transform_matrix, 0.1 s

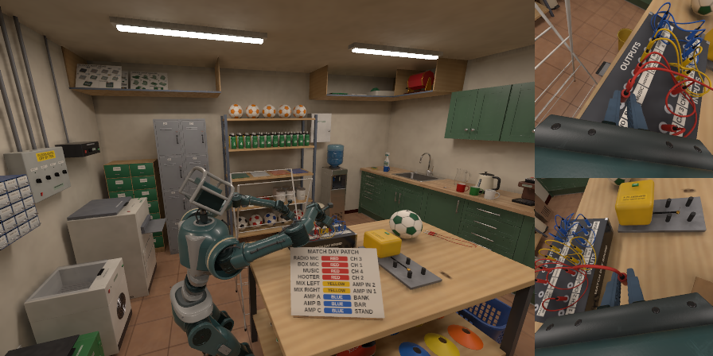R 687 -248 270, 70 -1 -71, -3 -100 -1, 12. L 736 106 170, 71 -3 -71, -4 -100 0, 13. Base. Camera -298 -1022 862, 56 80 -23, 82 -57 -1
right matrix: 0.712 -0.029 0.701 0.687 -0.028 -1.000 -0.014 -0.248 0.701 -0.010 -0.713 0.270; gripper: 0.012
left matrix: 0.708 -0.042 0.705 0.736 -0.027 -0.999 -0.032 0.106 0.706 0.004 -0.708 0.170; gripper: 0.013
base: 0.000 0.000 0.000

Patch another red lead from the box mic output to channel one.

right matrix: 0.712 -0.029 0.701 0.687 -0.028 -1.000 -0.014 -0.248 0.701 -0.010 -0.713 0.271; gripper: 0.001
left matrix: 0.695 -0.042 0.717 0.734 -0.027 -0.999 -0.032 0.106 0.718 0.003 -0.696 0.161; gripper: 0.000
